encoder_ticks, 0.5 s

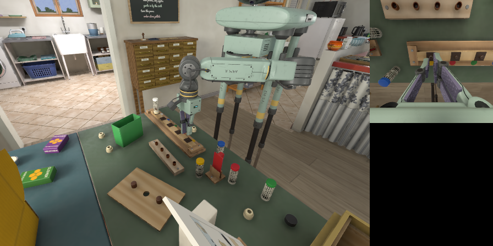R joints -67 106 82 115 73 90 -38, 654 53 81, 0 0 -100, -20 -98 0, 9. Torso joints 593. Camera 1077 440 472, -61 -58 -53, -70 72 1
1286,3250,2981,3359,2874,3076,1615,9,593

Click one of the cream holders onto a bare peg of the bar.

1260,3276,2935,3288,2836,3128,1693,38,593
